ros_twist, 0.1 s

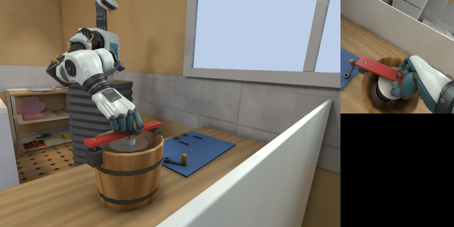R 506 -623 183, 11 26 -96, 93 -38 1, 18, tips 16 24 107, 17 68 108, 6 45 63, -10 43 56, -22 42 51. Base. Camera 746 -1074 366, -26 94 -23, 96 28 4

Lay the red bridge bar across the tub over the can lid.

twist: {linear: {x: 0.002, y: 0.001, z: -0.024}, angular: {x: 0.00, y: 0.00, z: 0.00}}
gripper: {position: 0.002}
thumb: {thumb_x: 0.000, thumb_y: 0.000, thumb_z: 0.000}
index: {index_x: 0.000, index_y: 0.000, index_z: 0.000}
middle: {middle_x: 0.000, middle_y: 0.000, middle_z: 0.000}
ring: {ring_x: 0.000, ring_y: 0.000, ring_z: 0.000}
little: {little_x: 0.000, little_y: 0.000, little_z: 0.000}
cmd_vel: {linear: {x: 0.000, y: 0.000}, angular: {z: 0.00}}
